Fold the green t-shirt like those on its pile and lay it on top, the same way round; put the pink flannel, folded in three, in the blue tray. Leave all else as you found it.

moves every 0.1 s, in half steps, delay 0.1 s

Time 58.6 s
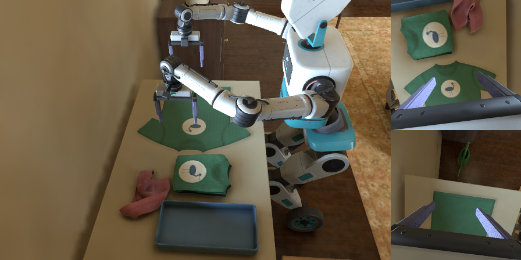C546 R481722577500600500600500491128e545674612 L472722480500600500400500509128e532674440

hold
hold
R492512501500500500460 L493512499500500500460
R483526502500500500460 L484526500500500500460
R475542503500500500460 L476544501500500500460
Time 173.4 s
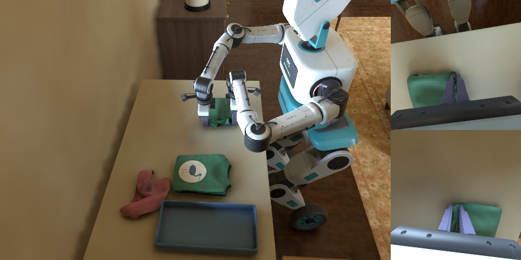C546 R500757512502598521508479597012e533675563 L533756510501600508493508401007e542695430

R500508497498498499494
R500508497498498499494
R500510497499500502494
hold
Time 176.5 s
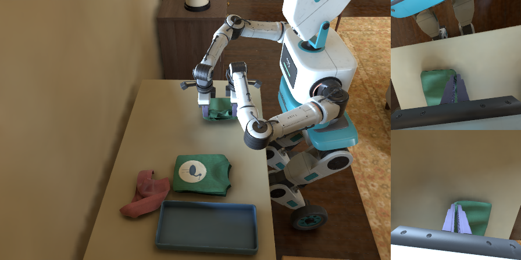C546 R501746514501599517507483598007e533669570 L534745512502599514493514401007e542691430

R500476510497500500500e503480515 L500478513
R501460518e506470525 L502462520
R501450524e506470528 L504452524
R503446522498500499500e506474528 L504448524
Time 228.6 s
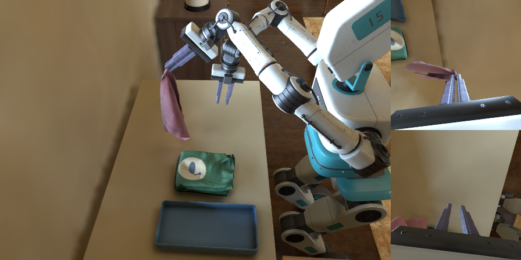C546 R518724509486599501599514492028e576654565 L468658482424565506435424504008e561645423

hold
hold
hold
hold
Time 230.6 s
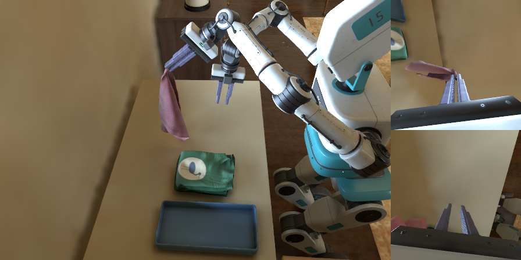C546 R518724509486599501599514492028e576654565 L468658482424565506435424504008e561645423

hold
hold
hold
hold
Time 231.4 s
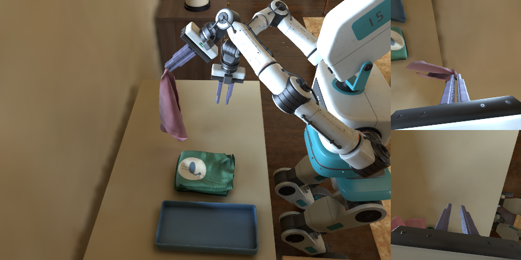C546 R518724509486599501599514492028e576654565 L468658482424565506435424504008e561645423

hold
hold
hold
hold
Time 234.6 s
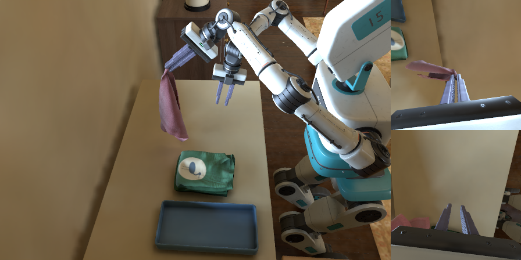C546 R517723505477597499596522481031e578652566 L468658482424565506435424504008e561645423

R488492473491526521500e508482493
R487492472491524521500e503484490
R487494474491524521500e502486488
R489494476490526523500e500484484
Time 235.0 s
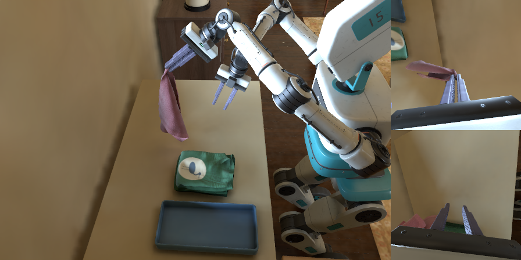C546 R514721499461592499585536462040e578649563 L468658482424565506435424504008e561645423

R487494474490526523500
R486494476491526521500
R486494479491526521500
R486492479490526523500
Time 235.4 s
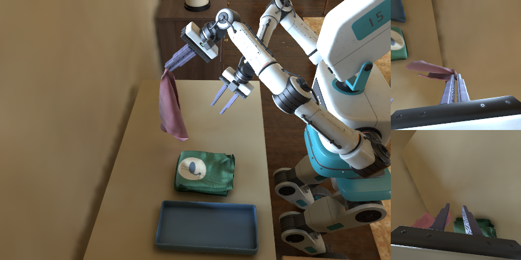C546 R512720494448585502571544446040e577646560 L468658482424565506435424504008e561645423

R486494479490524523500
R486494479490524523500
R487494482488524521500
R487494482485522522500
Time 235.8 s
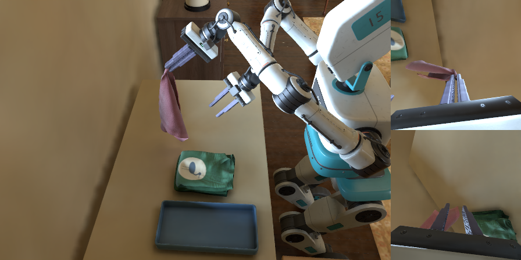C546 R509719490435576507551550430040e574644553 L468658482424565506435424504008e561645423

R485494483484520523500e486496469
R485496483483520522500
R485494483483520522500
R485496483481520523500
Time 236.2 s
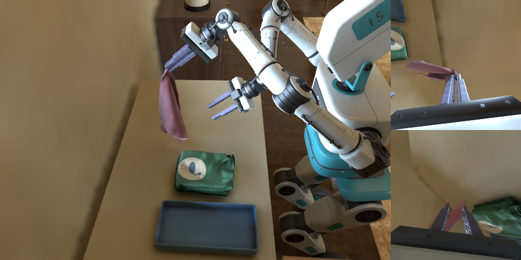C546 R505717486424565510530548418040e571643546 L468658482424565506435424504008e561645423

R485494483481520523500
R486494486483520522500
R484494485483520522500
R484496485483520525500
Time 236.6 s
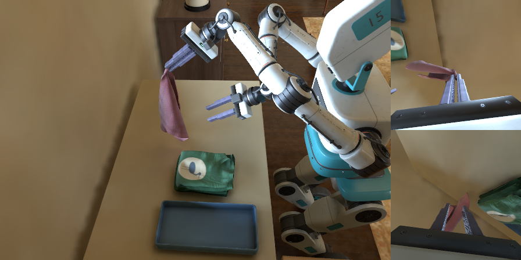C546 R502716482415551515507538408040e565646536 L468658482424565506435424504008e561645423

R486496486483520525500e479514455
R484496488483518522500e482516455
R484494488483518522500
R483496489483520522500
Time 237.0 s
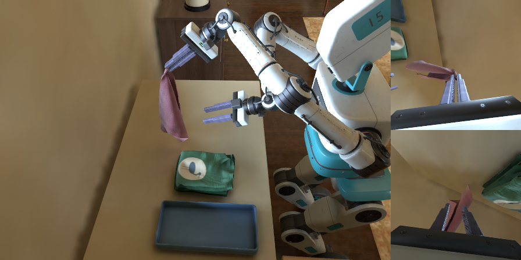C546 R498715479410538522487525404040e560650527 L468658482424565506435424504008e561644423

R483496489484520523500
R483494489484520523500
R485496490483518522500
R488498493485514519500
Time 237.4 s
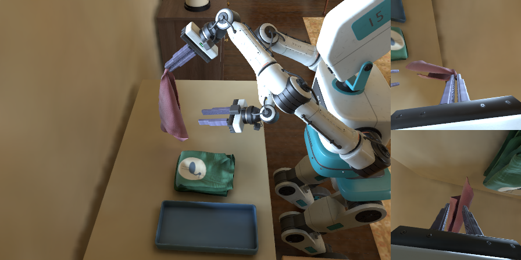C546 R494714477409526532469509405040e557657517 L468658482424565506435424504008e561645423

R491498495492510514500
R494498498495506506500
hold
hold
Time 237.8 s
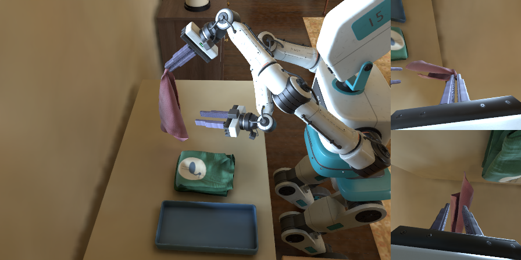C546 R493714476409521537462500407040e556660514 L468658482424565506435424504008e561645423

hold
R493502505500500500485
R485506509e502498501
R476510514
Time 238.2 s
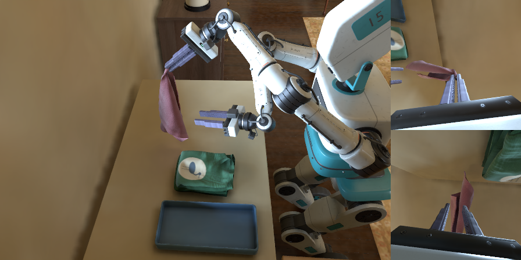C546 R491714477409521537462500407040e556660515 L468658482424565506435424504008e561645423

R469510516
R468512518
R468512518
R466510517
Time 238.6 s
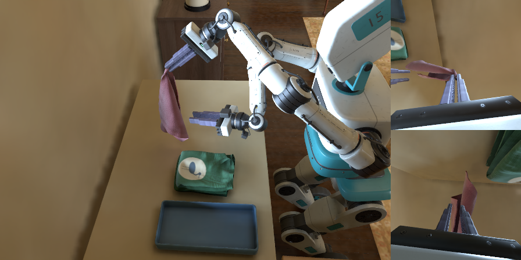C546 R485717480410521537462500408025e555661517 L468658482424565506435424504008e561645423

R465510515
R465508515e498504506
R466508514e498504503
R466508514e498506506
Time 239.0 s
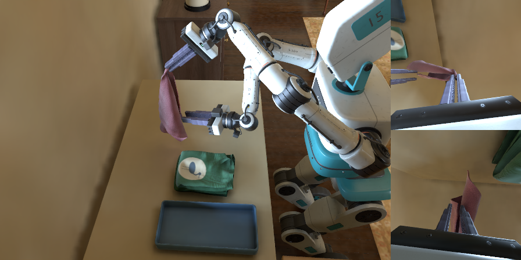C546 R476719484409521537462500408025e554663519 L468658482424565506435424504008e561644423

R466508514
R472506513
R480504509
hold
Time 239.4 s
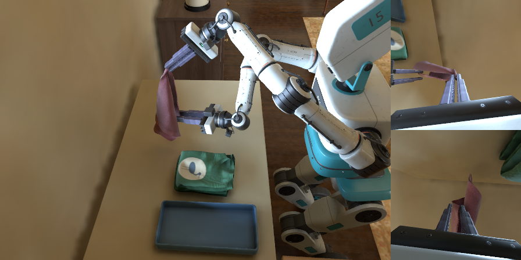C546 R470720486409521537462500407025e554665520 L468658482424565506435424504008e561645423

hold
hold
hold
hold
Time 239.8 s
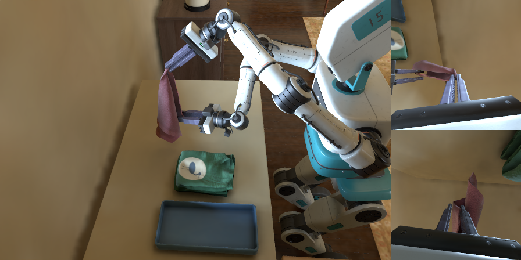C546 R470720487409521537462500407025e554665520 L468658482424565506435424504008e561645423

hold
hold
hold
hold
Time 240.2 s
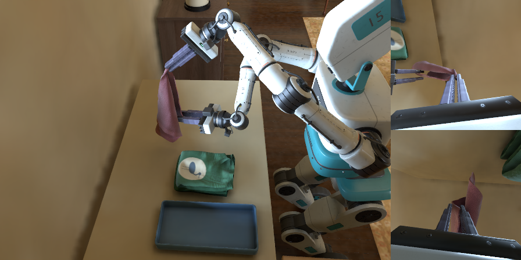C546 R470720487409521537462500407025e554665520 L468658482424565506435424504008e561645423

hold
hold
hold
R500500500500500500490
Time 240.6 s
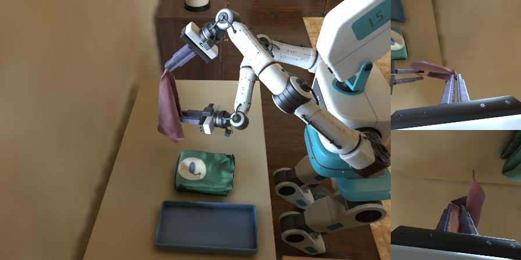C546 R470720487409521537462500407025e554665520 L468658482424565506435424504008e561645423

R500500500500500500490
R500500500500500500490
hold
hold
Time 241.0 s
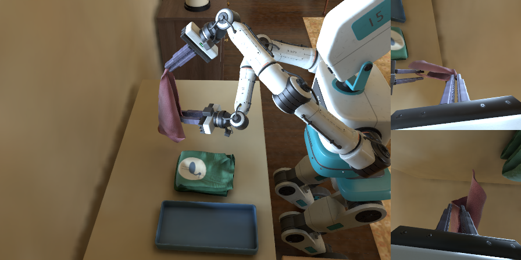C546 R470720487409521537462500407015e554665520 L468658482424565506435424504008e561645423

R500500500500500500493
R500500500500500500493
R500500500500500500495
hold
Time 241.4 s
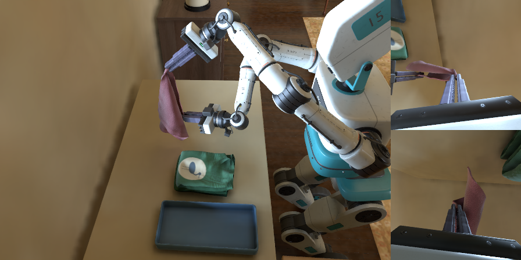C546 R470720487409521537462500407006e554665520 L468658482424565506435424504008e561645423

hold
hold
hold
hold
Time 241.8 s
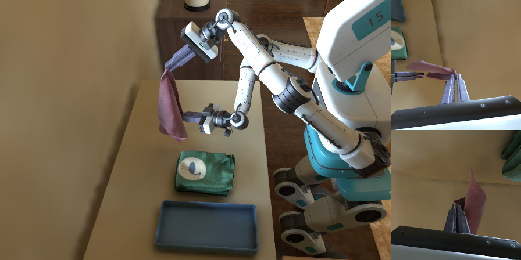C546 R470720487409521537462500407003e554665520 L468658482424565506435424504008e561645423

hold
hold
hold
hold
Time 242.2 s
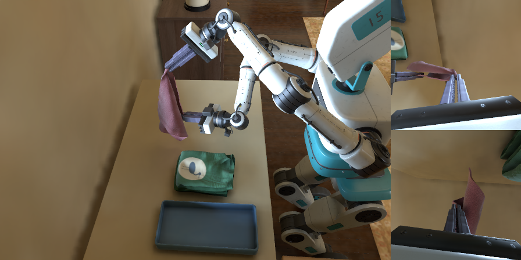C546 R470720487409521537462500407003e554665520 L468658482424565506435424504008e561645423

hold
hold
hold
hold
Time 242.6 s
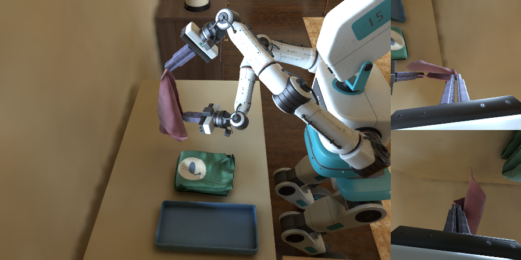C546 R470720487409521537462500407003e554665520 L468658482424565506435424504008e561645423

hold
hold
hold
hold
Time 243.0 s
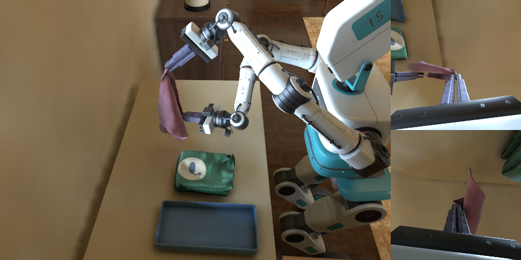C546 R470720487409521537462500407003e554665520 L468658482424565506435424504008e561645423

hold
hold
hold
R498498512505496497500
R500494523511492493500 L500498497
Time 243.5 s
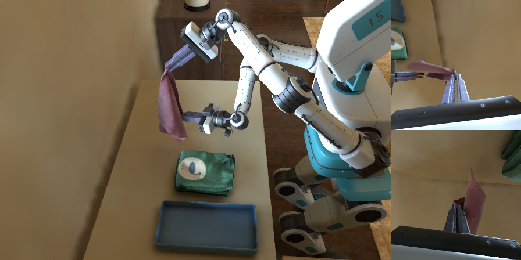C546 R470720487409521536463502407003e554665522 L468658482424565506435424504008e561645423

R500488536516486490500 L500498497501500498500
R501482544521482486500e517480572 L501498496
R501480547522482485500e521486583 L501498496501500498500
R499480546521482486500e525490581 L499498494502500497500
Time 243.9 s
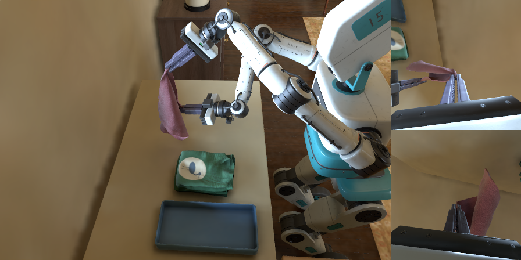C546 R470717495408525530474516405003e556661531 L468658481425566507434425504008e561644422

R501478544521482486500e530490578 L499498494
R501476544522482485500e535488574 L499500494502500497500
R502476542522482485500e539482567 L501500496
R503474541521482486500e540484560 L499500494501502498500
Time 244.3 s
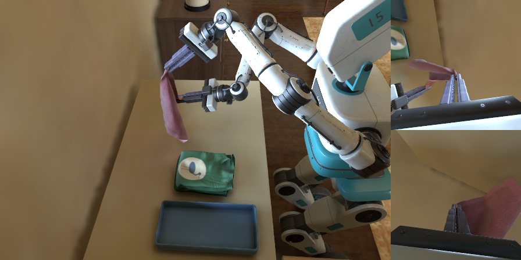C546 R470712506407532520492535407003e565657552 L468658480427567508433426502008e560644421

R503472541522482485500e542488559 L499502494502502497500
R503470538522482485500e544486553 L499502494
R503468538522482485500e544486548 L499502494501500498500
R503468538522482485500e542492544 L499502494502500497500
